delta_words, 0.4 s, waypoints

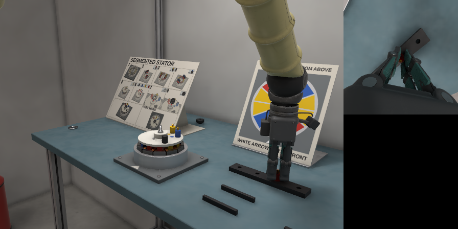R 263 331 696, 0 100 1, -27 1 -96, 12. Base. Camera 368, 0 26 97, 100 0 0

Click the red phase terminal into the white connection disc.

R left 19 up 35 away 12 close 12 B500500500
